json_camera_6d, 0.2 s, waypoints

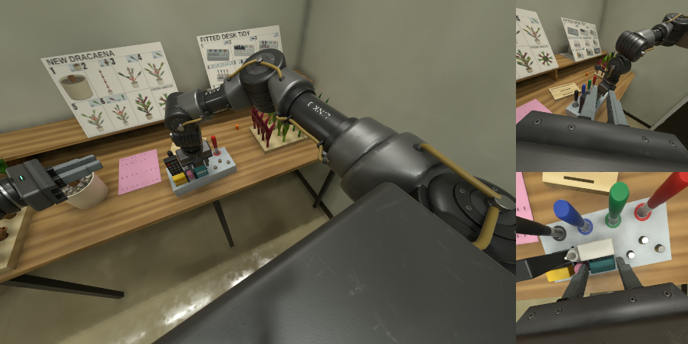R -233 -24 728, -13 42 90, 87 -39 30, 51. L -395 -21 438, 60 -48 64, 79 48 -38, 19. Base. Head -32 52. Camera 659, 0 -62 -79
{"right": {"position": [-0.233, -0.024, 0.728], "rotation": [-0.474, -0.821, 0.319, 0.872, -0.385, 0.303], "gripper": 0.051}, "left": {"position": [-0.395, -0.021, 0.438], "rotation": [0.130, -0.734, -0.666, 0.793, 0.481, -0.375], "gripper": 0.019}, "base": [0.000, 0.000, 0.000], "head": [-0.558, 0.907]}

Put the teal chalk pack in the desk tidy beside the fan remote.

{"right": {"position": [-0.233, -0.024, 0.728], "rotation": [-0.474, -0.821, 0.319, 0.872, -0.385, 0.303], "gripper": 0.060}, "left": {"position": [-0.395, -0.021, 0.438], "rotation": [0.130, -0.734, -0.666, 0.793, 0.481, -0.375], "gripper": 0.019}, "base": [0.000, 0.000, 0.000], "head": [-0.557, 0.907]}
